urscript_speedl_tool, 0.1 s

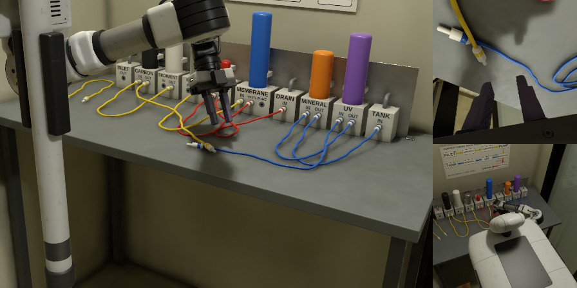R 27 396 1209, 27 86 -42, 84 0 54, 30. Base. Camera 479, 1 36 93, 100 -4 0

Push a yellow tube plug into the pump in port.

speedl(in_tool([0.000, 0.000, 0.000, 0.00, 0.00, 0.00]), a=5)
rq_move(185)
set_base([-0.004, 0.035, 0.00])
